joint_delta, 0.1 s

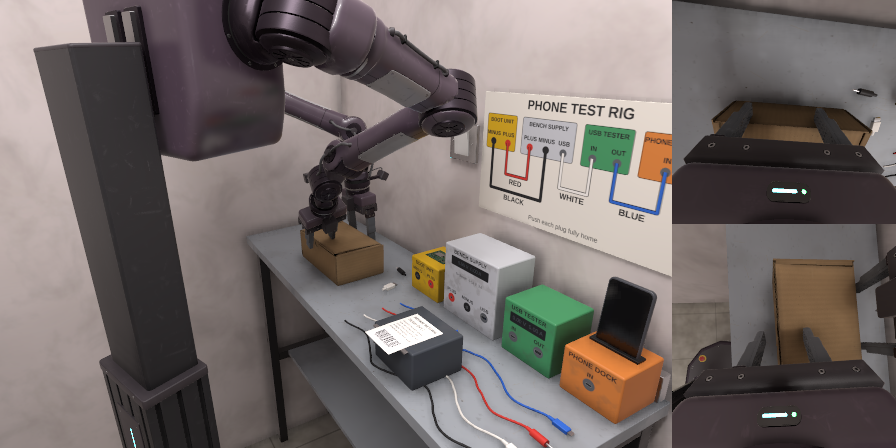R joints 65 16 -111 93 -27 -33 75, 412 103 95, 31 42 -85, 93 -34 17, 54. L joints 69 12 -103 54 -61 -8 -68, 554 82 72, 6 -2 -100, -35 -94 0, 90. Torso joints 940. Base. Camera -369 -681 546, 69 64 -35, 67 -74 -5

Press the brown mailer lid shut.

R490499503483501517500499 B500500500
